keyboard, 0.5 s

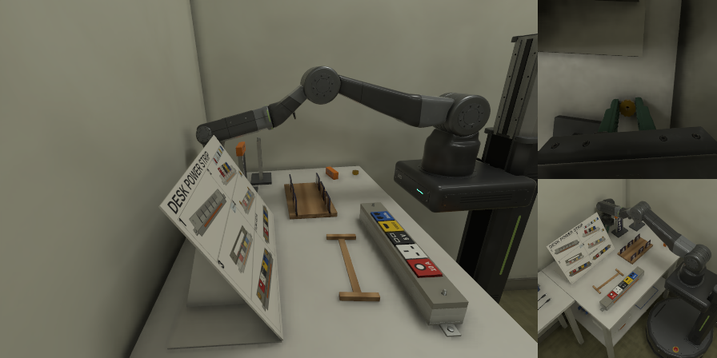R -185 401 806, 5 96 -29, -99 0 -16, 24. Base. Camera 418, -2 37 93, 100 6 0

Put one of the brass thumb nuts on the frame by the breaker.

> a1 r16 x13
